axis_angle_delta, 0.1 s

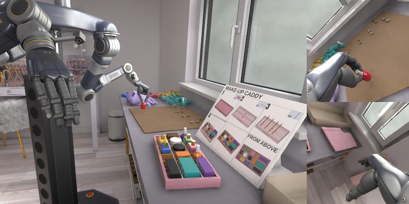R 401 -331 1013, 0 0 -100, 94 -34 0, 96, tips 15 -12 123, 21 106 124, 4 106 125, -13 107 122, -28 104 102. L 129 508 844, 0 1 -100, -72 -70 -1, 5, tips 16 -37 123, 24 -57 125, 6 -57 125, -10 -40 60, -21 -40 54. Base. Camera 762 -610 1143, -43 87 -24, 89 45 2

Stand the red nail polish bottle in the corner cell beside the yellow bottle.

right position: 0.0 0.0 0.0; rotation: -0.79 0.62 0.06 0.1
left position: 5.0 -2.4 1.5; rotation: -0.11 -0.06 -0.99 4.7; gripper: 0.0; thumb: 0.1 -1.6 -0.7; index: -0.1 0.9 -0.3; middle: 0.0 0.8 -0.4; ring: 0.0 -0.1 -0.3; little: 0.0 0.0 -0.1
base: 0.0 0.0 0.0
